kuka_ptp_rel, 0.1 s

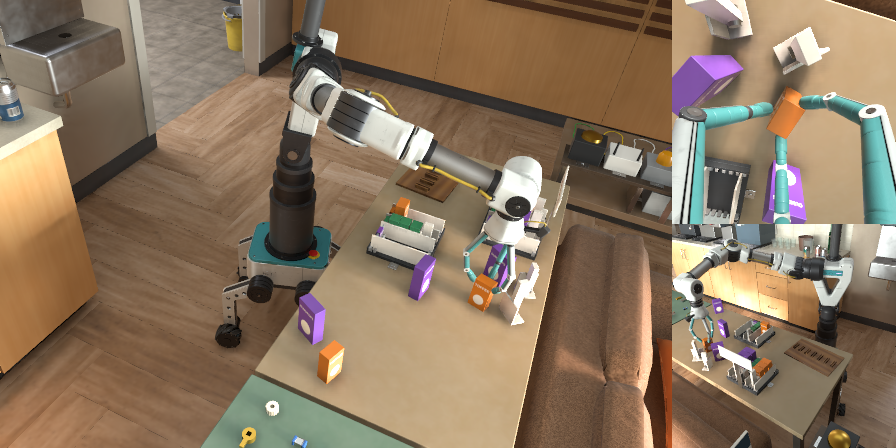R joints -25 115 11 70 -62 75 -68, 535 -603 877, 1 0 -100, -59 -81 0, 40, tips 0 -22 197, 27 11 199, -26 11 199. Torso joints 236. Base. Camera 176 -1575 1781, -1 78 -63, 99 8 8

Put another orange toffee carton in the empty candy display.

GRIP(21.2)
